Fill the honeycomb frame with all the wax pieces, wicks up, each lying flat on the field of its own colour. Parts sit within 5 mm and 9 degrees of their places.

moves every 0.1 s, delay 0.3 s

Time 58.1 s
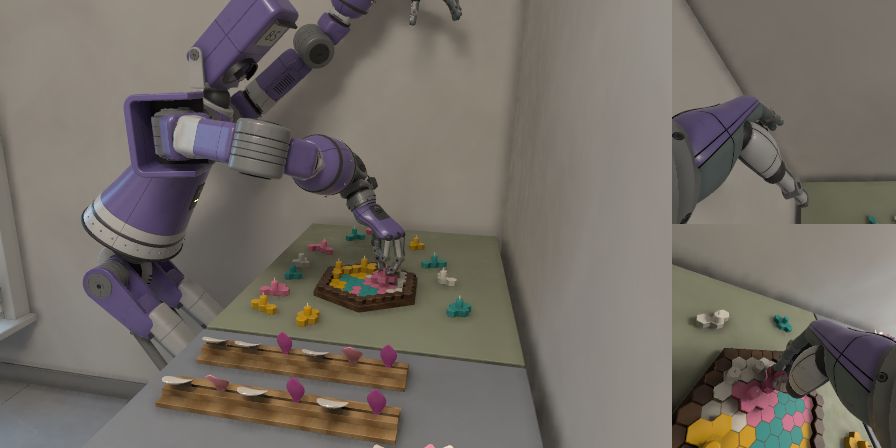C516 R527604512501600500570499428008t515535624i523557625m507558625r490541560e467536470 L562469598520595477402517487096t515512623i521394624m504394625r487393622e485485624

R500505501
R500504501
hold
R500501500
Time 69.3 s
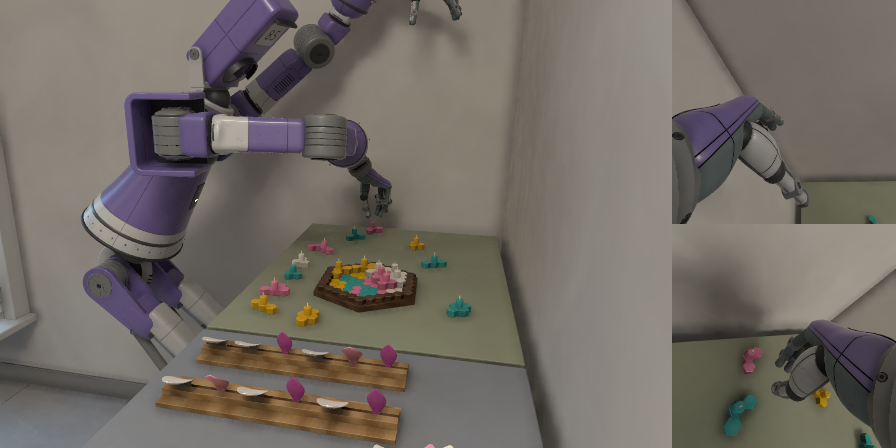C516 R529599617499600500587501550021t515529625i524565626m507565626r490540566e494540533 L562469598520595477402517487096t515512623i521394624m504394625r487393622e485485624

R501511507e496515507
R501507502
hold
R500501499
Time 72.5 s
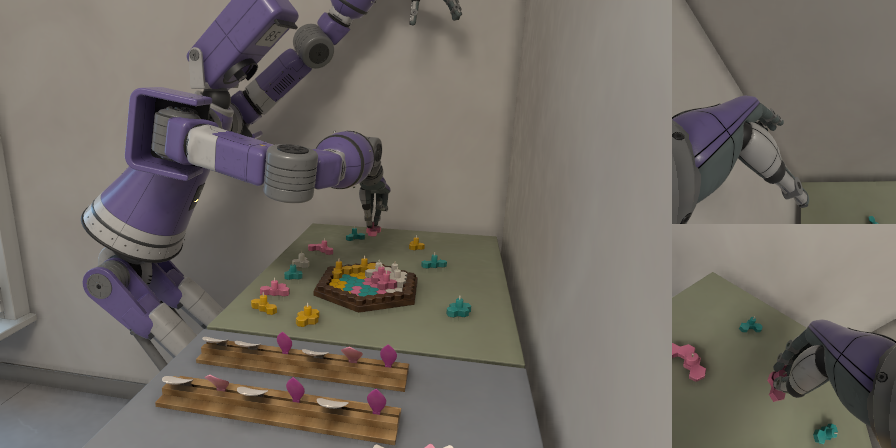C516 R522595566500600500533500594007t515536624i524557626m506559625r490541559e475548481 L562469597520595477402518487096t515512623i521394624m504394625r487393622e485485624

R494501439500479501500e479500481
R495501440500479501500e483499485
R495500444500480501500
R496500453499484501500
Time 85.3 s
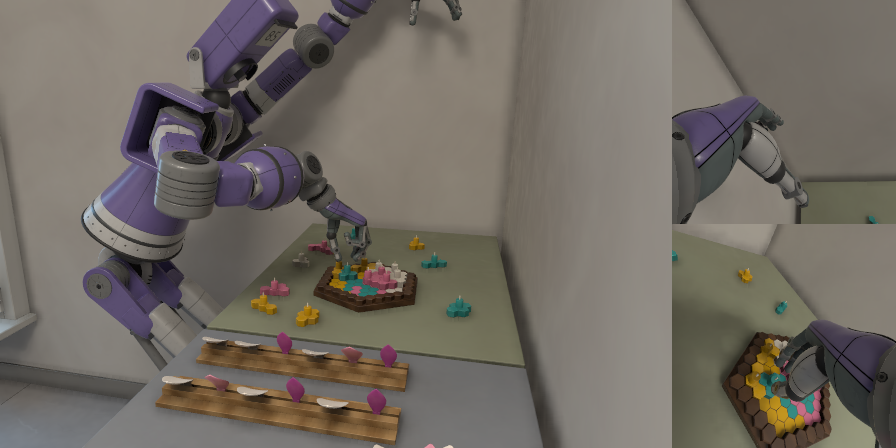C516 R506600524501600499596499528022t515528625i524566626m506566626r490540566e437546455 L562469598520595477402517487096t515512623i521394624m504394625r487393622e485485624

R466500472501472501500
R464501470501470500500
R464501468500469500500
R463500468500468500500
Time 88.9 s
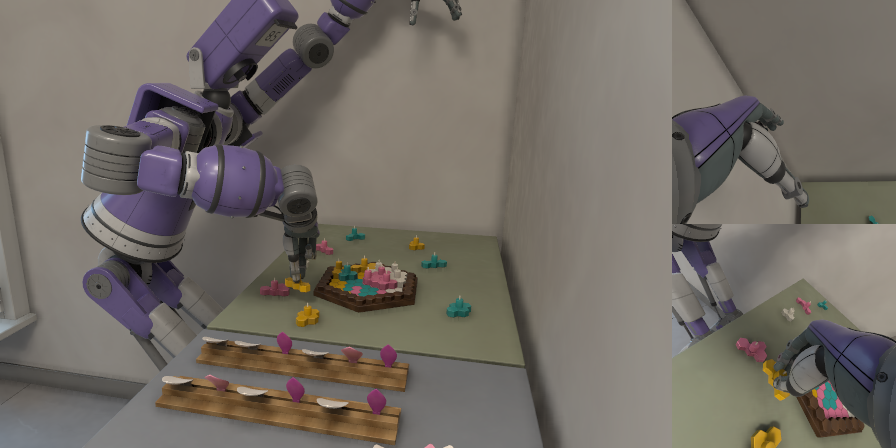C516 R485601499500600500508500600007t515536625i524558626m506559625r489541560e422540452 L562469597520595477402518487096t515512623i521394624m504394625r487393622e485485623

R520503509
R513503506
hold
hold
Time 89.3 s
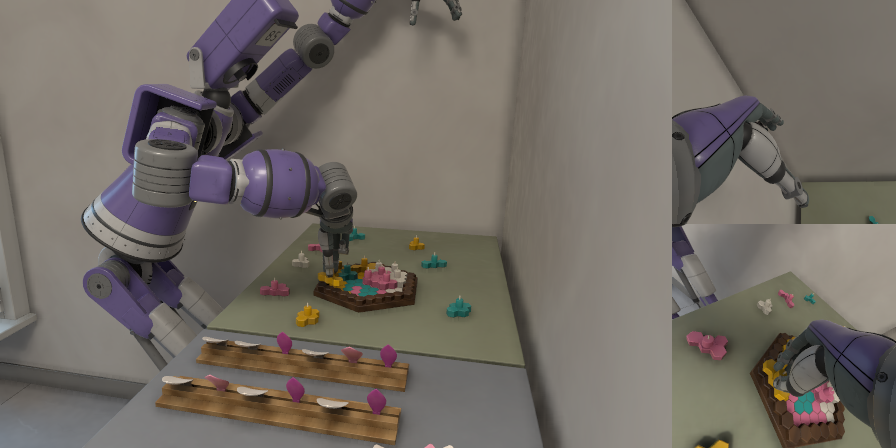C516 R499602506500600500510500600007t515536625i524558626m506559625r489541560e435543454 L562469598520595477402517487096t515512623i521394624m504394625r487393622e485485623

R500500500
hold
hold
R500501499501498499500
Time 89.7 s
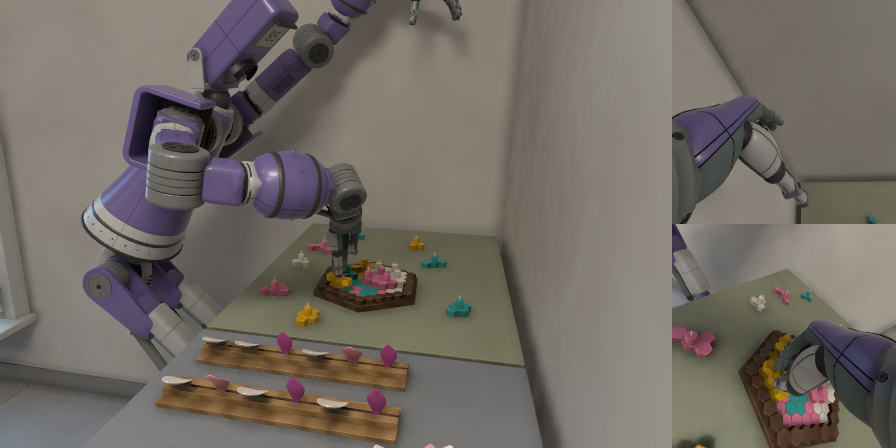C516 R502602507500600500510500600007t515536625i524558626m506559625r489541560e436544454 L562469597520595477402518487096t515512623i521394624m504394625r487393622e485485623

R499502498502497499500
R499504498
R500505499500499500500
R500506500
R500506500
R499505500
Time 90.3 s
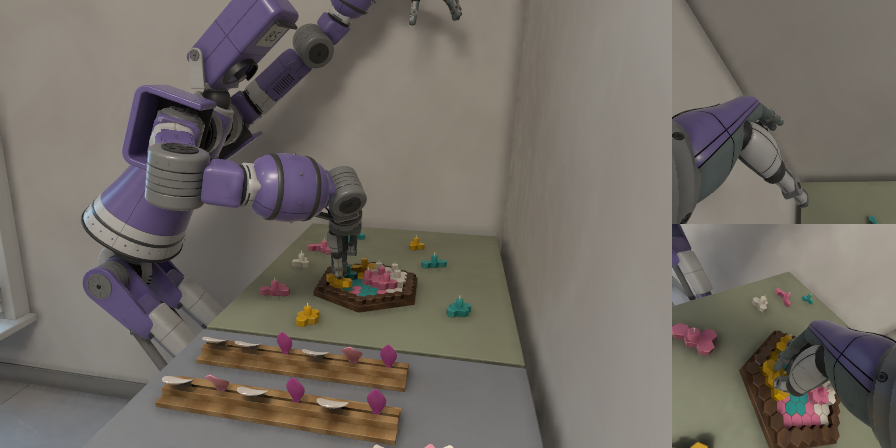C516 R501604506501600502507498600007t515536625i524558626m506559625r489541560e436544454 L562469597520595477402518487096t515512623i521394624m504394625r487393622e485485623

R499505500
R499504499
R500503499
R500501500
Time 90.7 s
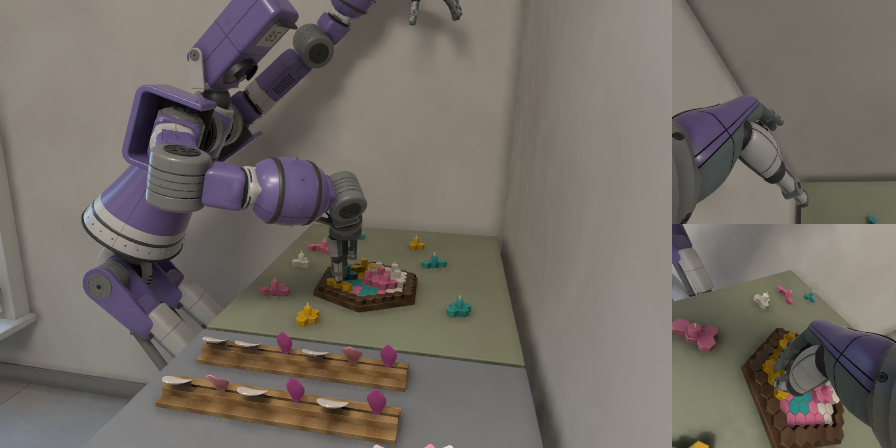C516 R501606506501600502507498600007t515536625i524558626m506559625r489541560e436545455 L562469597520595477402518487096t515512623i521394624m504394625r487393622e485485623

hold
hold
R500501500t501504499r500501499
Rt500502500i500499500m500499500r500500499
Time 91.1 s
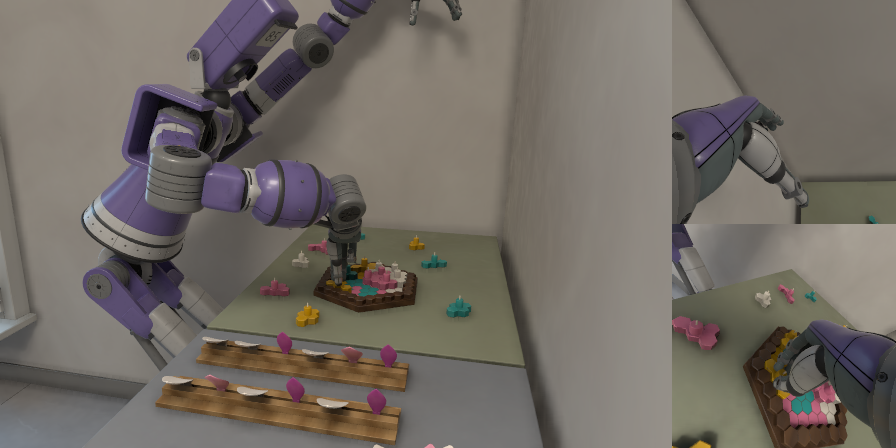C516 R501607506501600502507498600007t515536625i524558626m506559625r489541560e436545455 L562469598520595477402518487096t515512623i521394624m504394625r487393622e485485623

Rt500499500i500501500m500501500r500499500
Rt500499500r500499501
Rt500498500i500502500m500502500
Rt500498500i500503500m500503500
R500497500t500495500i500506500m500506500
R500493500t500494500r500500503
R500489500m500502500r500500505
R500486500
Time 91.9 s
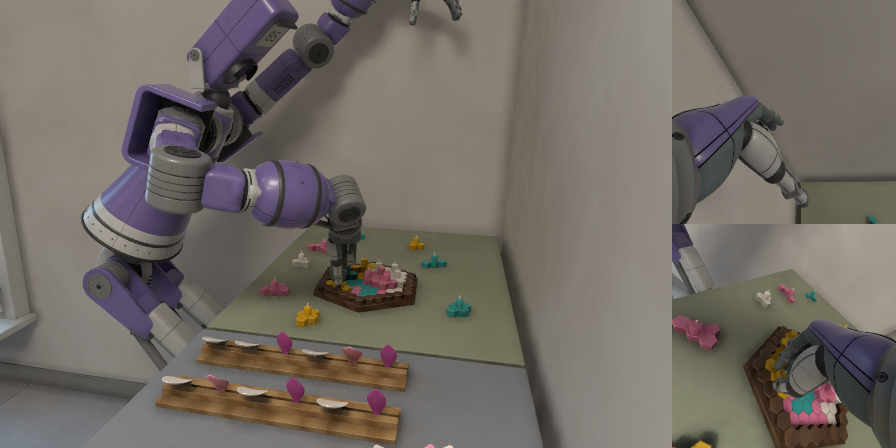C516 R501607506501600502507498600015t514532625i524562626m506563626r489541560e436545455 L562469597520595477402517487096t515512623i521394624m504394625r487393622e485485623

R500486500r501500503
R499488502499500501500t501500500
R496491509
R492494519
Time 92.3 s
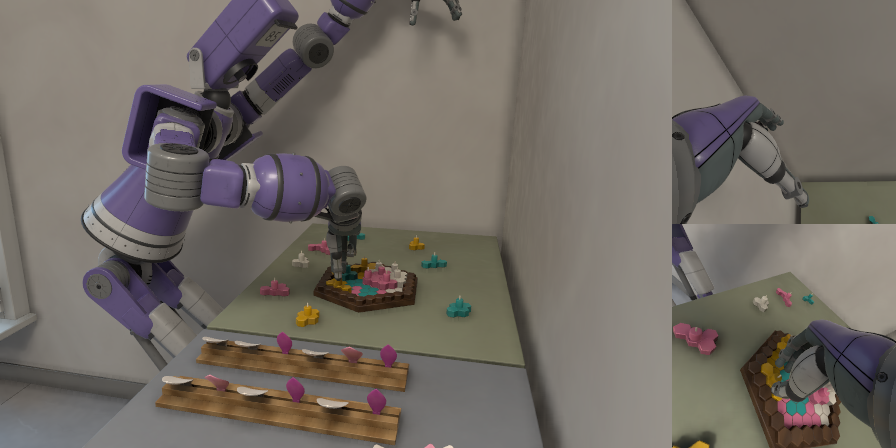C516 R501602506501600502507498600022t514528625i524565626m506565626r490541565e436544454 L562469597520595477402518487096t515512623i521394624m504394625r487393622e485485623

R486497531499499500500
R481499541
R477500549e509499503
R473501555
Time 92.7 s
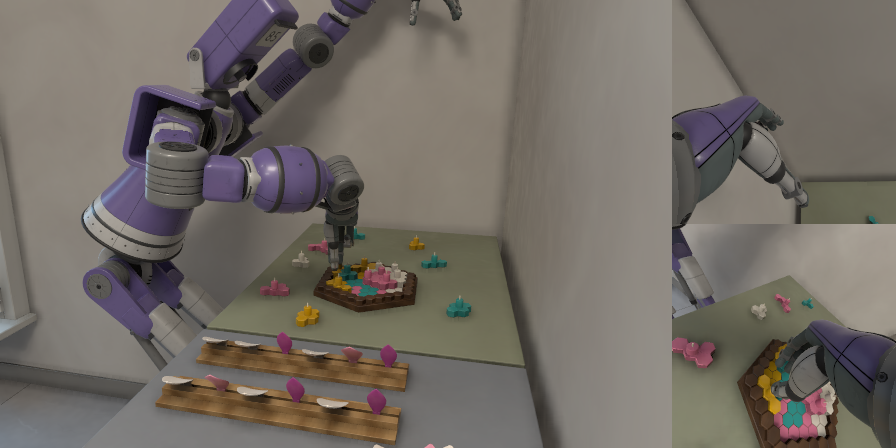C516 R498599514500600500506500600022t515528625i524565626m506565625r490541565e436543454 L562469597520595477402518487096t515512623i521394624m504394625r487393622e485485623

R473500558501499500500
R473501556
R478504548
R483508537
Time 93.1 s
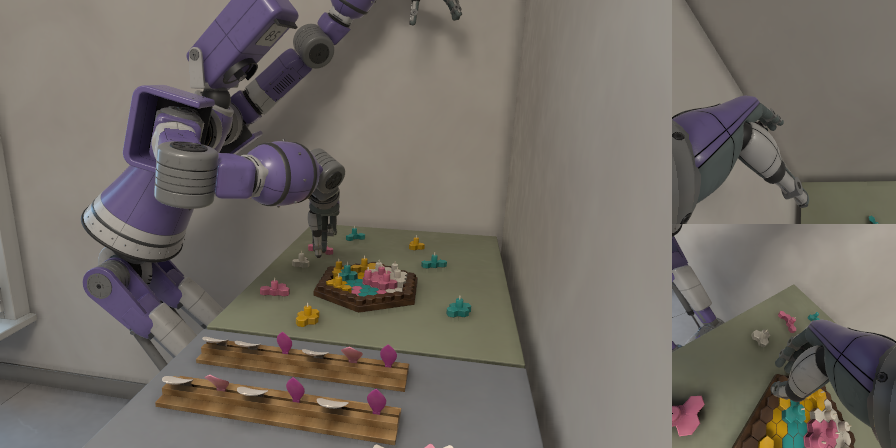C516 R488599536500600499505501600022t515528625i524565626m506565625r490541565e442544456 L562469598520595477402517487096t515512623i521394624m504394625r487393622e485485624

R487511526
R492513516500499500500
R496511508
R499507502
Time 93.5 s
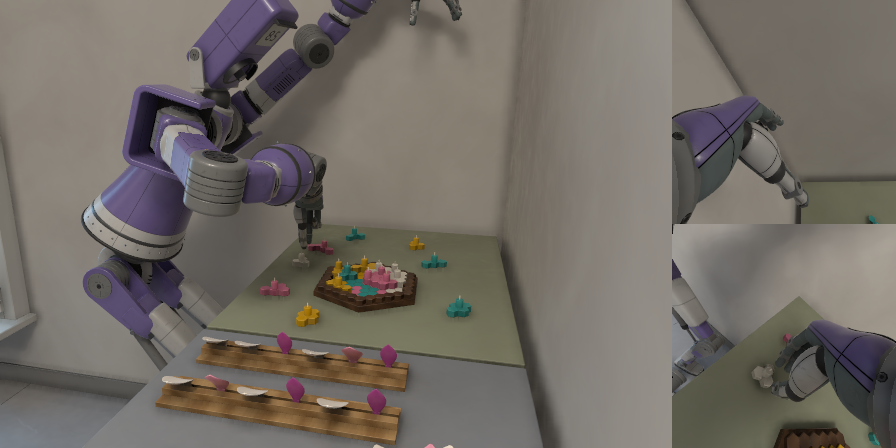C516 R480602552500600500505500600022t515528625i524565626m506565625r490541565e451549461 L562469598520595477402517487096t515512623i521394624m504394625r487393622e485485624

hold
hold
hold
R500508500t500507500i500493500m500495500
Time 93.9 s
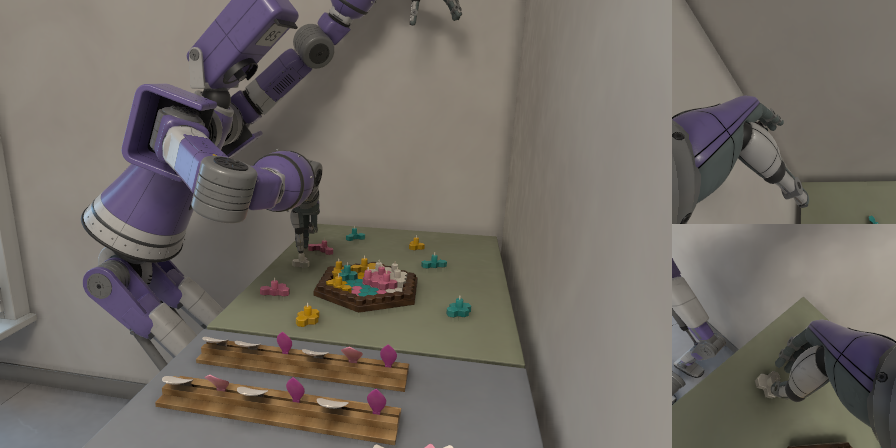C516 R479605554500600499504501600022t515528625i524565626m506565625r490541565e452551462 L562469597520595477402518487096t515512623i521394624m504394625r487393622e485485624

R500516499
R500515499501500500500t500507500i499493500m500494500e499503500
R500510500t500506499i499493499m500494499
Rt500501499m500494499
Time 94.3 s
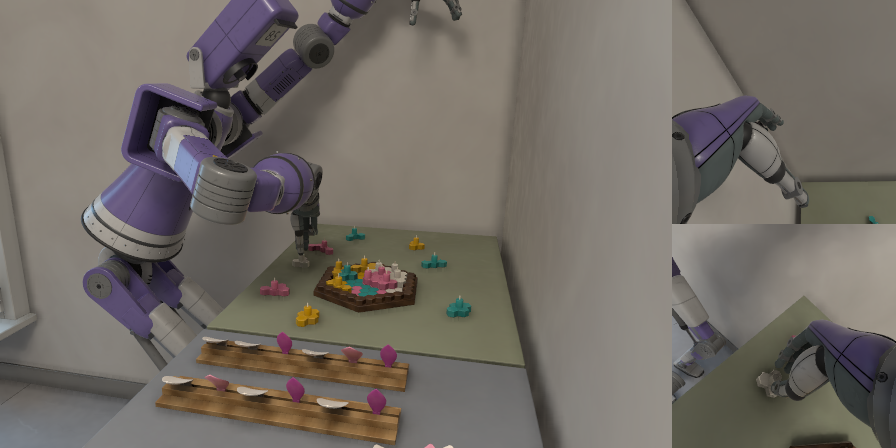C516 R479607554500600500504500600016t515531625i524562626m506563626r490541565e452551462 L562469598520595477402518487096t515512623i521394624m504394625r487393622e485485624

R500502500t500504499i500497499m500499500
Rt501509498i499497499m500499499r500500498
Rr500500497
R500497500t501508498
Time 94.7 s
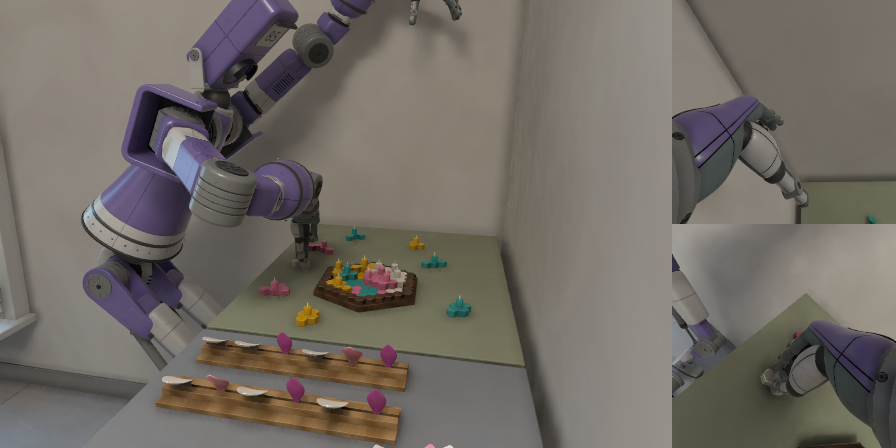C516 R479610554500600501504499600008t515533625i524556626m506557625r490541565e452552462 L562468598520595477402518487096t515512623i521394624m504394625r487393622e485485623

R500492500m500498499r500500497
R500486500
R500482500i499496498r499500497
R500478500
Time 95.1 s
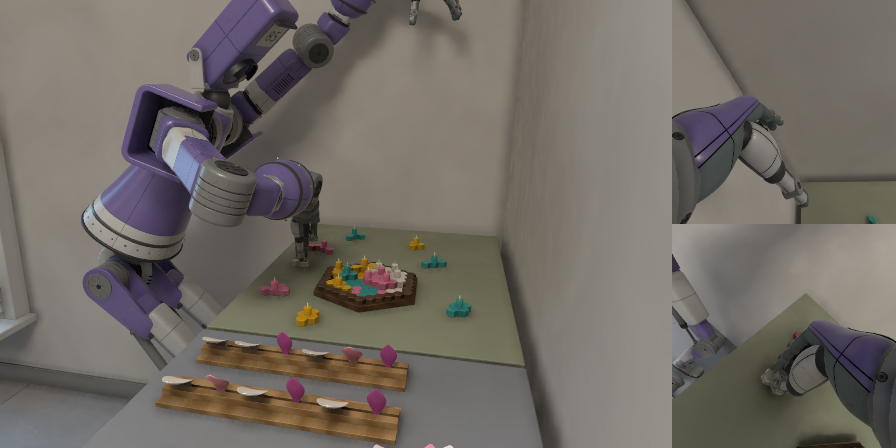C516 R479609554500600500504500600008t515535625i524557626m506559625r490541562e452552462 L562469597520595477402518487096t515512623i521394624m504394625r487393622e485485623

R501477499
R507479494500502500500
R513483488500503500500
R522488480500505500500
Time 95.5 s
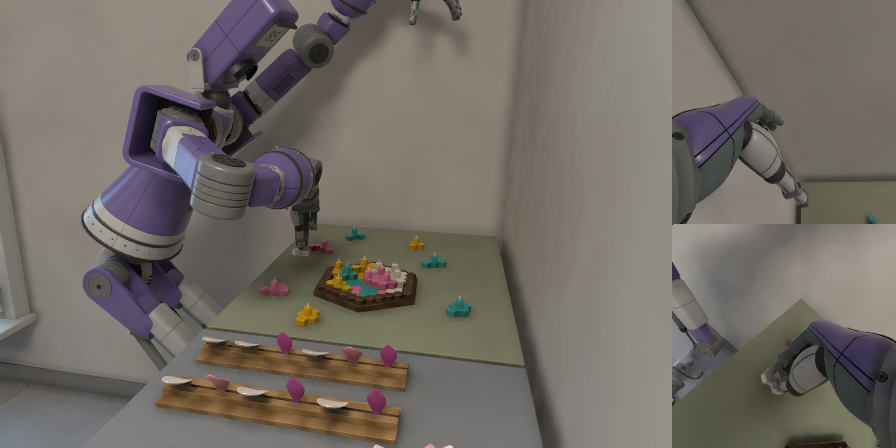C516 R479601554500600500504500600008t515535625i524558626m506559625r490541559e452548461 L562469597520595477402518487096t515512623i521394624m504394625r487393622e485485623

R529493474500506500500r500501500
R537496467500508500500
R542499462500509500500e492494496
R545500459500510500500
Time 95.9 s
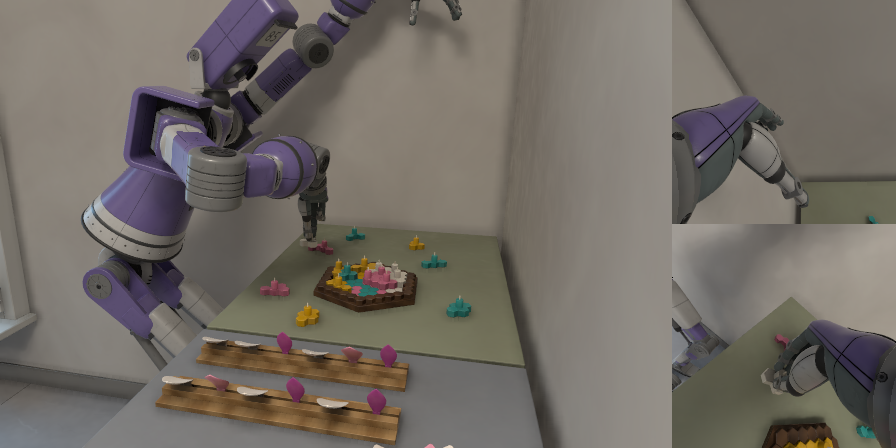C516 R488595546500600501511499599008t515535625i524558626m506559625r490541559e449545459 L562469597520595477402518487096t515512623i521394624m504394625r487393622e485485623

R545501460499510500500
R544501460499510500500
R543500461499510500500
R542500461500509500500
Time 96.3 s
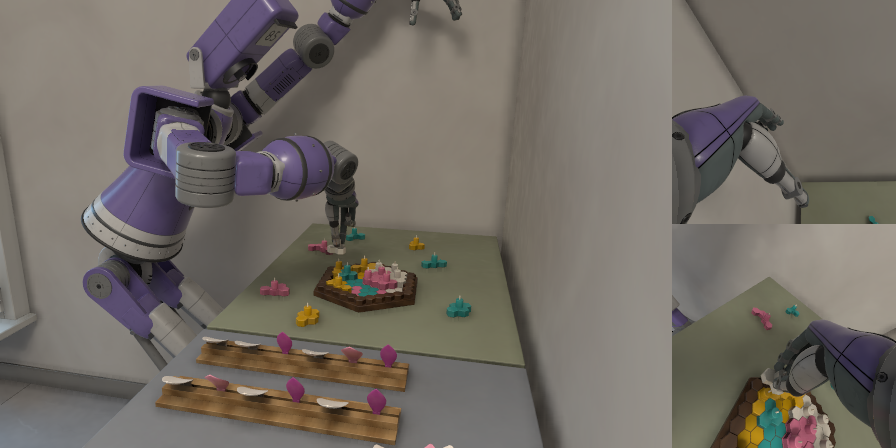C516 R506595529500600501524499597008t515535625i524558626m506559625r490542559e446544458 L562469597520595477402517487096t515512623i521394624m504394625r487393622e485485624

R540500464500509500500e512500506
R533500471499507499500e512499506
R526500477499506499500e510498505
R518503484499504499500
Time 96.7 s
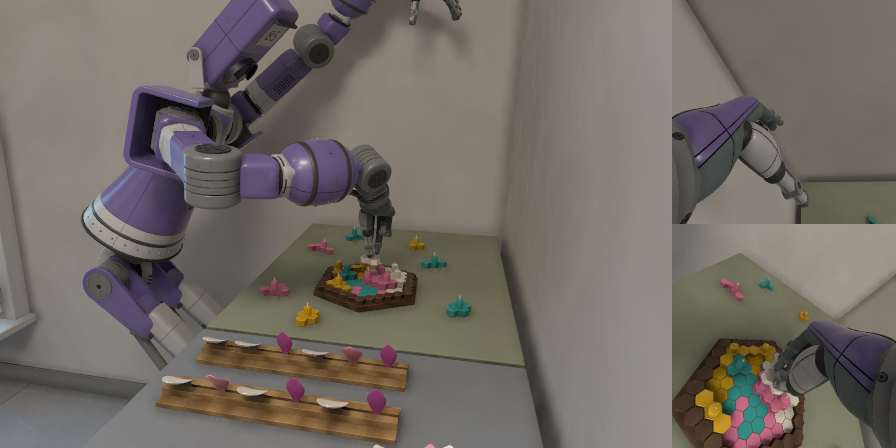C516 R523595513499600501537499593008t515535625i524558626m506559625r490542559e450545460 L562469597520595477402518487096t515512623i521394624m504394625r487393622e485485624

R511506490500503500500
R505511495
R502513499
R500513500499500499500
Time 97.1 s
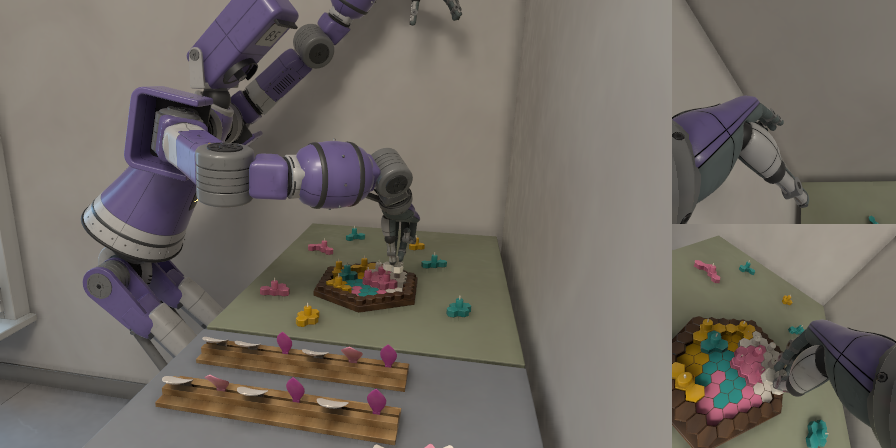C516 R531596506500600500543500590008t515535625i524558626m506559625r490542559e454545462 L562469597520595477402518487096t515512623i521394624m504394625r487393622e485485624

R500511500
R500508500
R500506500
hold
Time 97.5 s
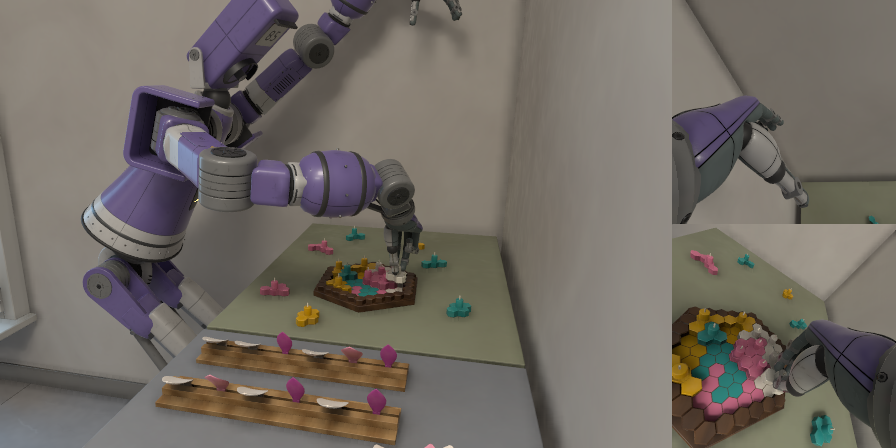C516 R532601505500600500543500590008t515535625i524558626m506559625r490542559e454546462 L562469597520595477402518487096t515512623i521394624m504394625r487393622e485485624

hold
hold
R500500500
R499502500
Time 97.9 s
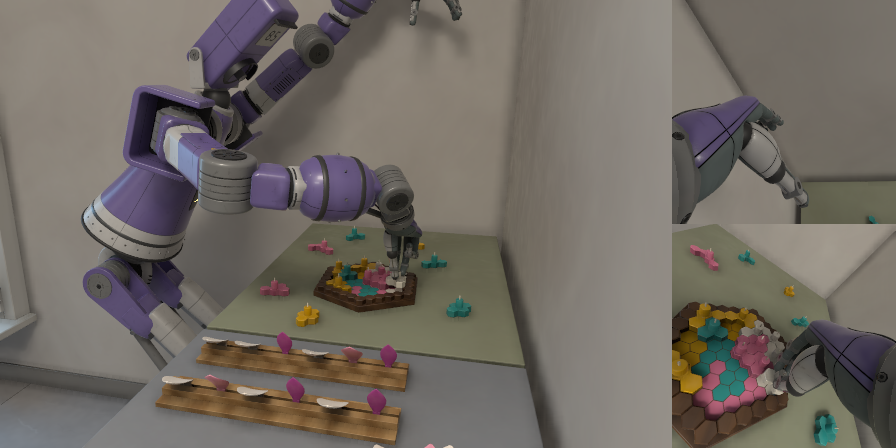C516 R532603505500600500543500590008t515535625i524558626m506559625r490542559e454547462 L562469597520595477402518487096t515512623i521394624m504394625r487393622e485485624

R499504500500499500500
R500505500
R501505501
R500505500
R500506500
R500506500
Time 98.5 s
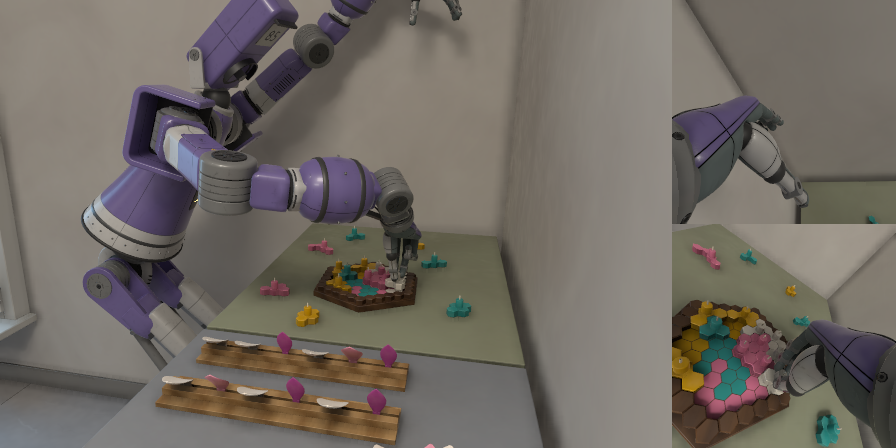C516 R532604505500600500542500591008t515535625i524558626m506559625r490542559e454548463 L562469597520595477402518487096t515512623i521394624m504394625r487393622e485485624

R500505500
R500503500
R500502500
hold
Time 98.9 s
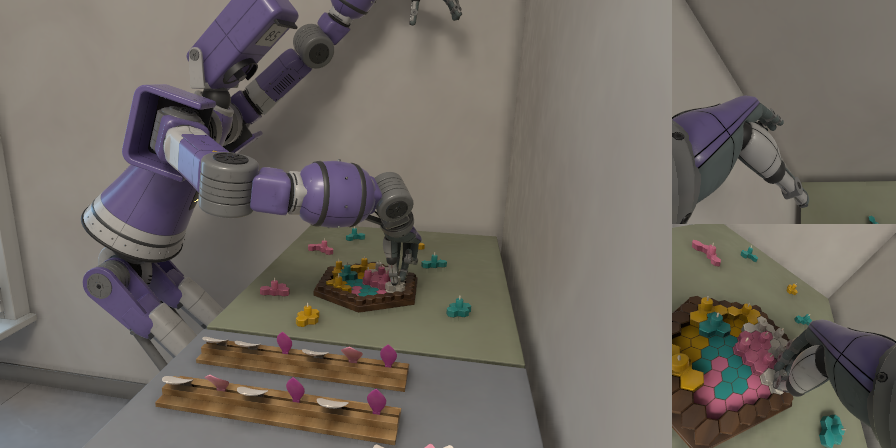C516 R532607505500600500543500590008t515535625i524558626m506559625r490542559e454549463 L562469597520595477402518487096t515512623i521394624m504394625r487393622e485485624

hold
Rt501505498i500497499
R500502500t500502500i500499500m500499500
Rt500499500i500501500m500501500
R500502500t500499500i500502500m500502500
Rt500498500i500502500m500502500
Rt500498500i500503500m500503500
R500497500t500494500i500506500m500506500r500500501
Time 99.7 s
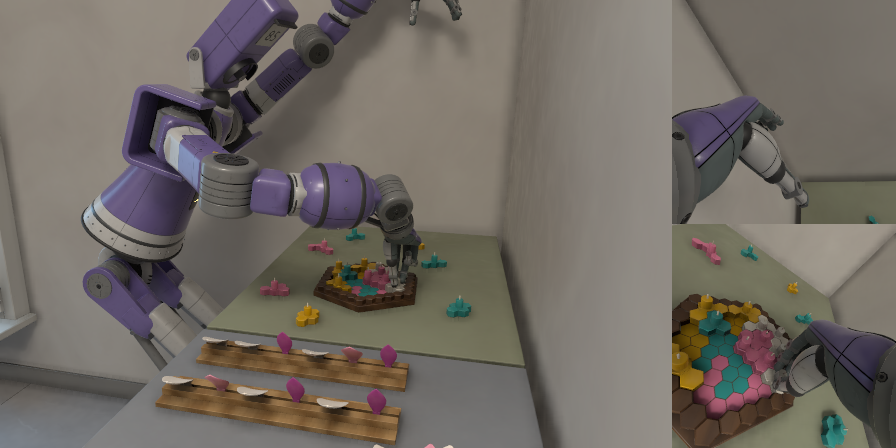C516 R532607505500600500543500590010t515534625i524558626m506559625r490542559e454549463 L562469598520595477402518487096t515512623i521394624m504394625r487393622e485485624

R500493500i500508500m500504500r500499504
R500488500i500505500r500499505
R500485500i500501500r500499504
R500485500t500500499r500500503
